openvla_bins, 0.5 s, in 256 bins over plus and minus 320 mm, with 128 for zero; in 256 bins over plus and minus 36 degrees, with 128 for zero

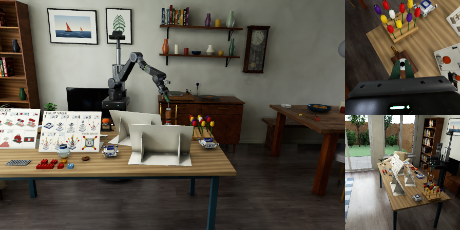R -37 -129 2096, 44 90 4, -40 24 -88, 12. Base. Camera 732, 3 -96 -27

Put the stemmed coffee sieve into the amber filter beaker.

128 132 129 127 128 130 0 128 128 128
